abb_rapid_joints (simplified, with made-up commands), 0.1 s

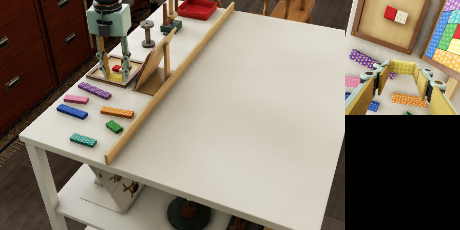R joints 8 55 81 -1 45 -13, 929 -130 883, -2 -1 -100, 9 -100 0, 54. Torso joints 160. Base. Camera -192 -751 1716, 73 27 -63, 33 -94 -2
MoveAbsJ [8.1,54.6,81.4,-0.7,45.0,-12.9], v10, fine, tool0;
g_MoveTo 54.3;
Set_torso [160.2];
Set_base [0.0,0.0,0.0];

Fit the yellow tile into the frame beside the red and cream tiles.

MoveAbsJ [5.9,57.2,75.1,-0.1,47.8,-5.5], v300, fine, tool0;
g_MoveTo 48.8;
Set_base [0.0,-0.2,0.0];
